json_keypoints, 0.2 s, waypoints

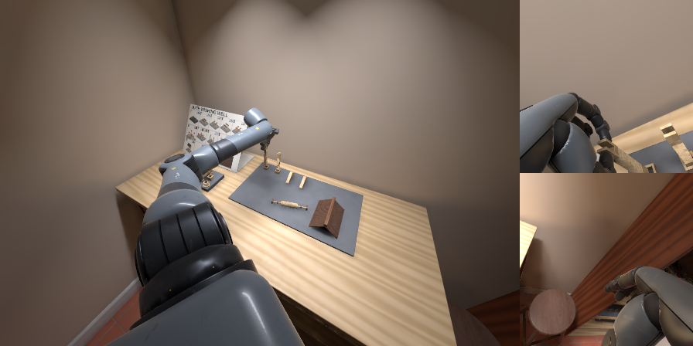R 541 -275 1139, 0 0 -100, 100 0 0, 96, tips 17 -13 122, 29 106 123, 6 107 125, -18 107 121. L 502 726 945, 4 4 -100, -71 -70 -6, 2, tips 17 -31 107, 25 -56 109, 6 -44 65, -13 -41 57. Base. Head 60 39. Camera 94 74 1400, 39 67 -63, 87 -50 0
{"right": {"points": [540.9, -275.4, 1259.1, 482.8, -275.3, 1139.2, 598.8, -275.4, 1139.1], "thumb": [16.8, -12.6, 122.0], "index": [29.1, 106.0, 123.5], "middle": [5.6, 106.9, 124.6], "ring": [-18.0, 106.8, 121.1]}, "left": {"points": [497.5, 720.3, 1065.1, 494.5, 717.8, 944.6, 510.3, 733.3, 946.0], "thumb": [17.1, -31.1, 107.5], "index": [24.8, -56.2, 109.0], "middle": [5.6, -43.5, 65.3], "ring": [-13.4, -41.3, 57.1]}, "base": [0.0, 0.0, 0.000], "head": [1.046, 0.682]}

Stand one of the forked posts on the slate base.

{"right": {"points": [540.2, -275.3, 1259.6, 482.1, -275.3, 1139.6, 598.1, -275.3, 1139.5]}, "left": {"points": [457.6, 727.5, 1080.5, 455.1, 725.6, 960.2, 469.4, 739.6, 961.3], "thumb": [18.4, -37.8, 104.6], "index": [24.8, -49.4, 105.4], "middle": [5.6, -44.0, 64.5], "ring": [-13.3, -41.7, 56.7]}, "base": [-0.1, 0.2, 0.001]}
